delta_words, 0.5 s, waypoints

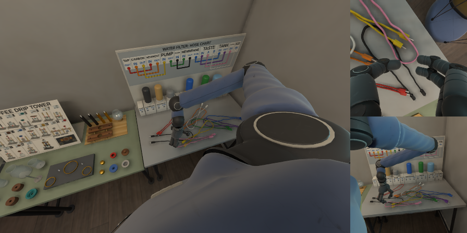R 17 832 424, 0 100 0, -46 0 -89, 34, tips 0 -29 158, 15 27 160, -15 28 160. Base. Head -34 52. Camera 904, 0 79 62, 100 0 0

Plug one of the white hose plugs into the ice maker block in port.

R right 60 up 2 away 114 cw 26 close 11t500508498i500493498m500492498 B500500500
